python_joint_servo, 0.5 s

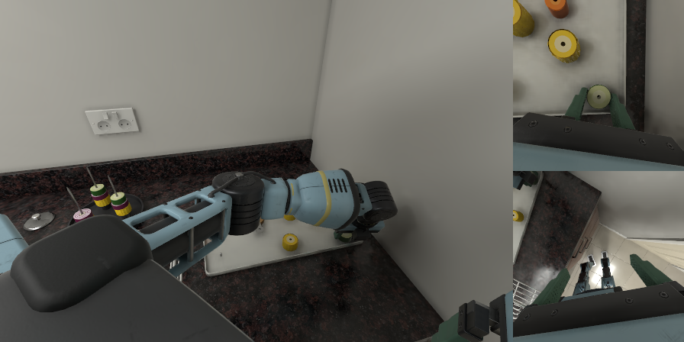R joints 170 19 -133 136 135 -48 76, 261 -111 276, 18 0 -98, 0 -100 0, 110. L joints 81 8 -87 57 56 -81 -91, 599 95 21, 29 20 -94, 58 -81 0, 41. Torso joints 522. Base. Head 35 34. Camera 77 51 554, 68 47 -56, 57 -82 0
right.servo_j([2.960, 0.329, -2.313, 2.377, 2.348, -0.835, 1.319])
right.gripper.move(0.110)
left.servo_j([1.408, 0.134, -1.525, 0.998, 0.976, -1.413, -1.591])
left.gripper.move(0.041)
torso.move(0.522)
base.move(0.000, 0.000, 0.000)
head.move(0.609, 0.595)

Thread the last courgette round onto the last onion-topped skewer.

right.servo_j([2.960, 0.329, -2.312, 2.378, 2.349, -0.835, 1.320])
left.servo_j([1.462, 0.181, -1.535, 1.090, 1.022, -1.460, -1.566])
left.gripper.move(0.027)
head.move(0.608, 0.595)
